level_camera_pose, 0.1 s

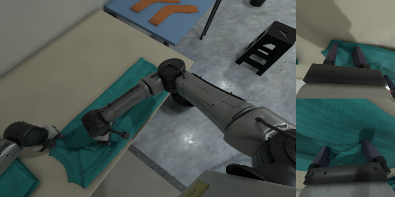R -183 635 109, 0 100 0, -13 0 -99, 90. L -420 637 73, 0 100 0, 64 0 77, 44. Base. Head -37 66. Camera 654, 0 92 40, 100 0 0
R454659277500600500487500401090 L395659268500600500564500577044 B500500500 E500500

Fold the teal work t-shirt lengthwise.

R454658277500600500486500401090 L395660268500600500564500577044
